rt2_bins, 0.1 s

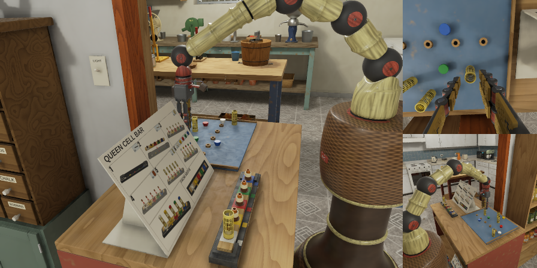R 768 -55 113, 0 0 -100, 36 93 0, 39. Base. Camera 750 1093 595, -3 -91 -42, -100 5 -4

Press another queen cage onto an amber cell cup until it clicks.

0 128 128 128 128 128 128 180 128 128 128
